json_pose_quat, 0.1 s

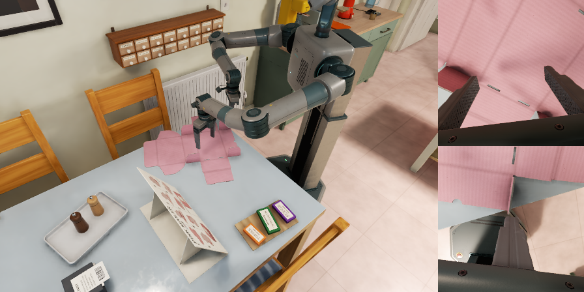R 437 -117 103, 1 0 -100, -3 -100 0, 0. L 627 48 86, -1 -2 -100, -80 -60 2, 107. Base. Camera 835 1104 1100, -19 -69 -70, -97 24 2
{"right": {"position": [0.437, -0.117, 0.103], "rotation": [0.001, -1.000, 0.014, -0.003], "gripper": 0.000}, "left": {"position": [0.627, 0.048, 0.086], "rotation": [0.010, 0.894, -0.448, -0.001], "gripper": 0.107}, "base": [0.000, 0.000, 0.000]}

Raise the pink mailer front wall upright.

{"right": {"position": [0.415, -0.110, 0.075], "rotation": [0.000, -1.000, 0.014, 0.001]}, "left": {"position": [0.612, 0.036, 0.081], "rotation": [0.005, 0.846, -0.534, -0.001], "gripper": 0.113}}
